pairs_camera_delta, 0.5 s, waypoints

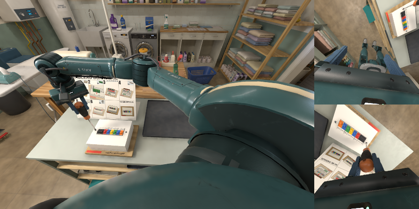R -342 20 502, -2 72 70, -73 47 -50, 32. L -334 100 131, 0 72 69, 70 -49 51, 109. Base. Head -45 44. Camera 625, 0 -72 -70

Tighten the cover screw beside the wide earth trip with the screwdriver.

R: position x=+7 y=+3 z=+3 rotation rx=-1.1 ry=+48.0 rz=+46.6 grip=-32 | L: position x=-1 y=+0 z=+0
